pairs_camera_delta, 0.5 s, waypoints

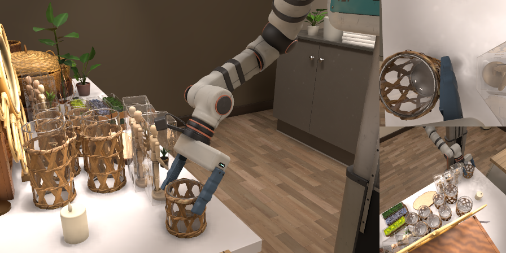R -45 129 793, -48 88 -5, -61 -29 74, 96. Camera 1290, -1 -93 -37

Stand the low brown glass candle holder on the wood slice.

position x=+4 y=+17 z=+4 rotation rx=-0.1 ry=+0.0 rz=+0.0 grip=-8
